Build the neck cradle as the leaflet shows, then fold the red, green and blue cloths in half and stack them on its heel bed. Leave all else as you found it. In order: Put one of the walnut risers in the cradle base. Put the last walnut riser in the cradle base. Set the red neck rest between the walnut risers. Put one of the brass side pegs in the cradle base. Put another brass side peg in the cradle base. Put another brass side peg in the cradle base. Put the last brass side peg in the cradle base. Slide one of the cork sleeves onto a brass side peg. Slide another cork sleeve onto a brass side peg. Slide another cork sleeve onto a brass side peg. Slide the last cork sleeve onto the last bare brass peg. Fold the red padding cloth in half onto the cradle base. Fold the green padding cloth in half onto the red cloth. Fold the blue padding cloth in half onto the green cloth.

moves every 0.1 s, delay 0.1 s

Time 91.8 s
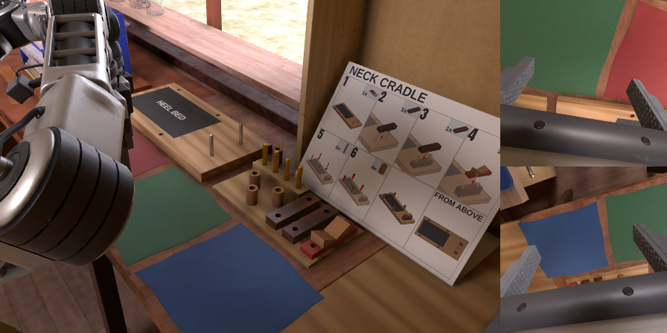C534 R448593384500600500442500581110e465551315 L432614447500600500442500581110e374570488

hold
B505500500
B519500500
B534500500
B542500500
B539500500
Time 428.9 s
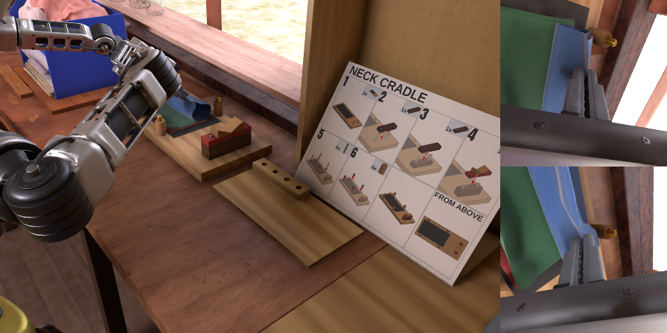C534 R454631530550570551555429544002e455579437 L430631562549570552555429544002e344579494

R494506495496501503500 L493506495496501503500
R494507495496501503500 L493507494496501503500
R493507495496501503500 L493507495496501503500
R493506495496501503500 L493507495496501503500
R493506495496501503500 L493506495496501503500
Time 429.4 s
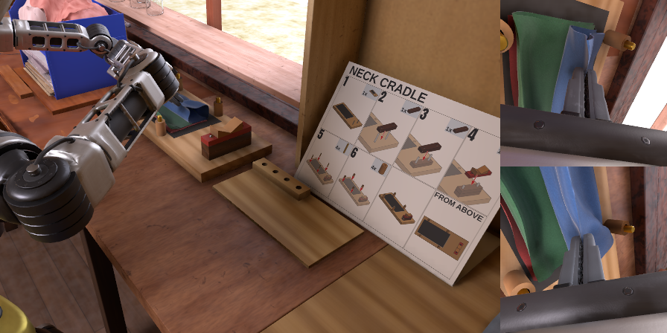C534 R451634528547576546559435548002e454580438 L427634559547576546559435548002e342579494

R494506495496501503500 L493506494496501503500
R493507495496501503500 L493506495496501503500
R493507495496501503500 L493506495496501503500
R493506495496501503500 L493506495496501503500
R494506495496501503500 L493507494496501504500
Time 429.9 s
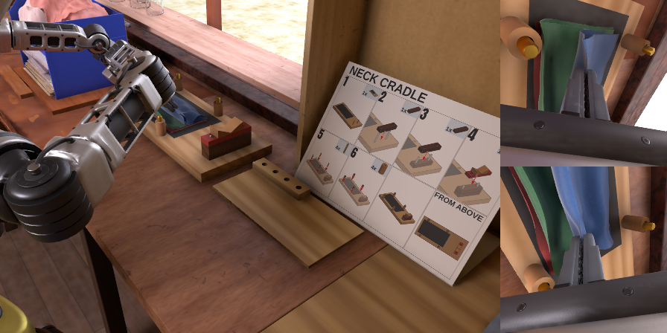C534 R447638525543581539564442551002e452581438 L423637556543581539563442551002e340580495

R494507495496501503500 L493507495496501504500
R494507495495501504500 L493507495495501503500
R494506495496501503500 L493507495495500503500
R495505496496501503500 L494506496497500503500
R496505496 L496504497498501502500
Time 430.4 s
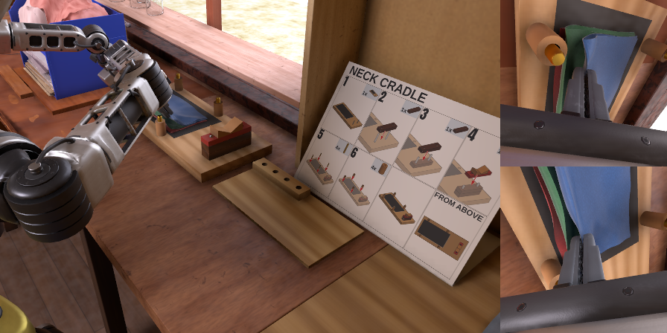C534 R443641522538587531568451554002e450584439 L419641553538587532568451555002e340581495

R497503498498500501500 L497503498498501502500
R498502499 L498502499
hold
hold
hold
R500500500500500500510 L500500500500500500510
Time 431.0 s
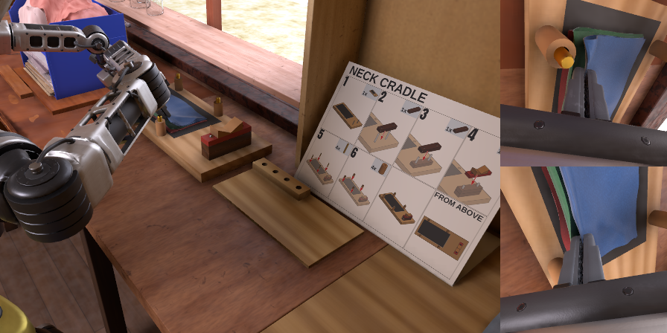C534 R442642522537588530569452555002e450584439 L418642553537588530569453555002e340581495

hold
hold
hold
R500500500500500500510 L500500500500500500510
hold
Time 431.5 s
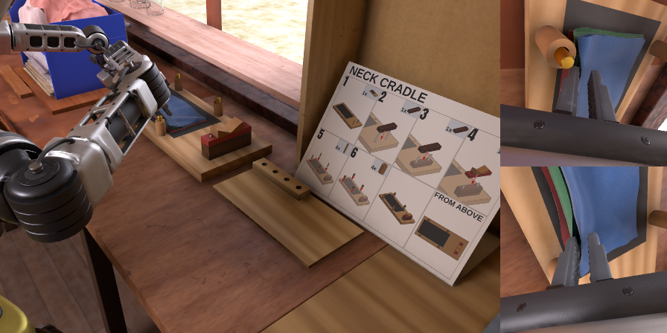C534 R442642522537588530569452555022e450584439 L418642553537588530569453555022e340581495

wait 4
R500499500 L500498500
R499497499500500501500 L499497499
R499495499 L498495499499500500500
R498493498 L498494498
R497491498499500501500 L497491498
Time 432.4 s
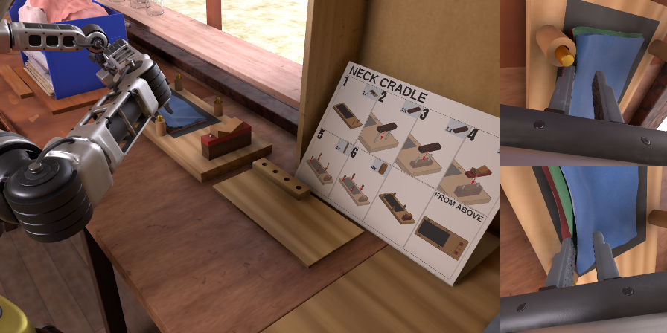C534 R442641522536588530569453555022e450583439 L417641552537588529569453555022e339581495

R496488497 L496488497499500501500
R495485496498500502500 L495485496498500502500
R494484495498500503500 L495483495497500502500
R494483495497500503500 L494482494497500503500
R494482494497500503500 L493482494497500504500
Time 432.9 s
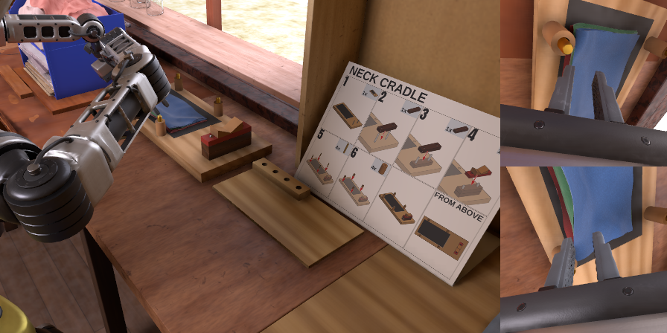C534 R439633520533590527571457556022e450579439 L415633550534590527570457557022e337576494

R493482494497500504500 L493483494497500504500
R493482494497500504504 L493483494497500504504
R493484493496501504500 L492484494497500504500
R492485491497500504511 L491485493497500503508
R492487488497500503500 L489487492497500503500
